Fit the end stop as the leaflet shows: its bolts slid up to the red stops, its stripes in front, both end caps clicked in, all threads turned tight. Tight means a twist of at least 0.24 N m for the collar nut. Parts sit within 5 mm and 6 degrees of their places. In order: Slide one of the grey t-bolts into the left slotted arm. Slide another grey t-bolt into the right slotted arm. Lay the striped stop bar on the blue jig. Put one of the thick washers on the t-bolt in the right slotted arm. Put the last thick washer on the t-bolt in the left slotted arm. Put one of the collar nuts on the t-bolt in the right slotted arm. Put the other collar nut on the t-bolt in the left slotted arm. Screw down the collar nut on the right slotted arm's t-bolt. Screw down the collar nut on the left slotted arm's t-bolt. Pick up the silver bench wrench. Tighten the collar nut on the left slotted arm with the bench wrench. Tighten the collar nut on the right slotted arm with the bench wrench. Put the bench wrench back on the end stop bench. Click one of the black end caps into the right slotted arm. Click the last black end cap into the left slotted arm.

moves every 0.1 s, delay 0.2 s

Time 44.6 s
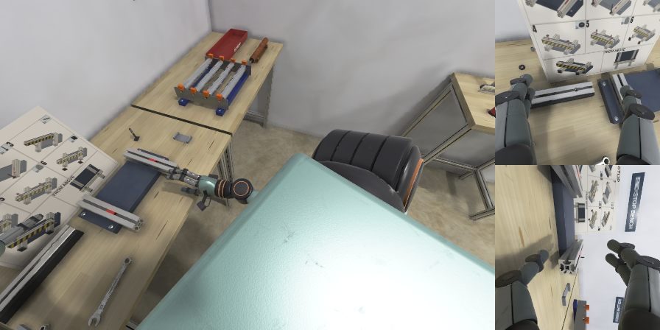C555 R457642338409514538487401506088t500447646i512552647m488552647e561624255 L365615298455572553573495569126t500575645i512426647m488426647e429623219 E461556

E626496
E598497
E563498
hold
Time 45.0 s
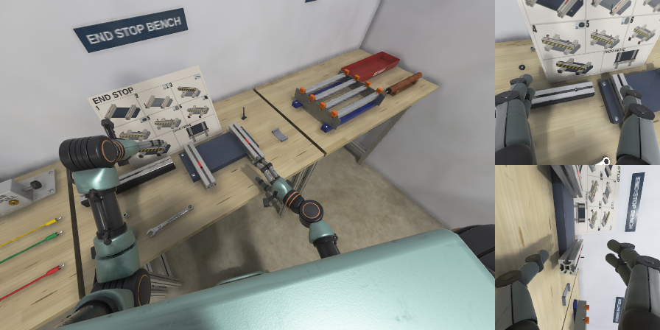C554 R520642344444514581492401512088t500447646i512552647m488552647e563624218 L421615359490572569598495519126t500575645i512426647m488426647e432624258 E493555

hold
hold
hold
hold
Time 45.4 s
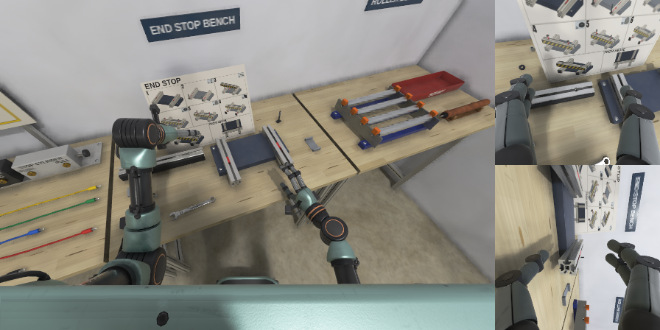C554 R532643341453514587494401512088t500447646i512552647m488552647e560624211 L436615367498572570600495508126t500575645i512426647m488426647e435624265 E500554

hold
Rt500498500i500502500m500503500
Rt500489500i500510500m500511500
R501494496t500481500i500516500m500516500
R503488491t500484501i500515501m500515501
R508479483499501501500i500512500m500511500
R512474478496502502500t500496500i500508499m500508499
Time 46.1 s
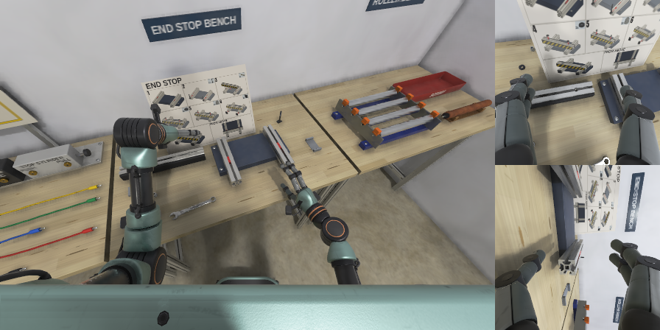C554 R533641340453514587494401513113t500434646i512564647m488564647e561624209 L436615367498572570600495508126t500575645i512426647m488426647e435624265 E500554

R516482482491505504500t500496499
R518495490486508506500
R519503495484509507500m500501500
R519505496484509508500
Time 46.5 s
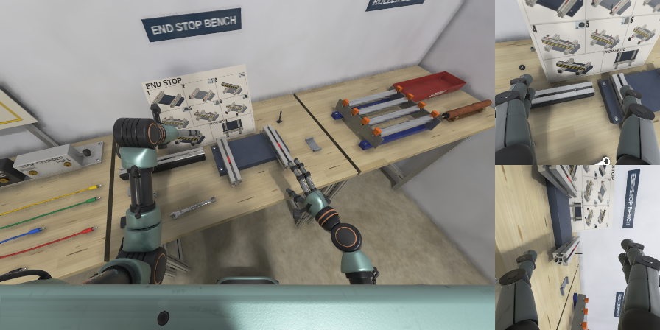C554 R539634333458523588500403525126t500426646i512574647m488574647e569620202 L436615368498572570600495508126t500575645i512426647m488426647e435624266 E500554

R521506495482511509500
R523506494480513509500
R525506494480515509500
R528506494479519510500
